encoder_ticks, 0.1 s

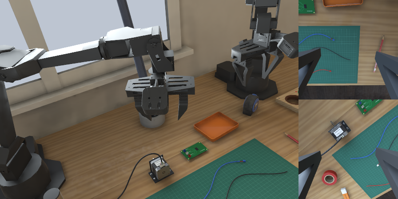R joints 59 15 70 5 95 94, 270 -87 224, -7 5 -100, 57 82 0, 66. L joints 50 4 81 0 96 46, 303 183 247, 0 1 -100, 6 100 1, 66. Camera 682 -299 579, -77 34 -54, 47 88 -12
2720,2222,2841,2101,3125,3118,66,2615,2090,2968,2045,3138,2574,66

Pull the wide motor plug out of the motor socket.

2716,2194,2936,2103,3057,3339,66,2615,2090,2968,2045,3138,2574,66
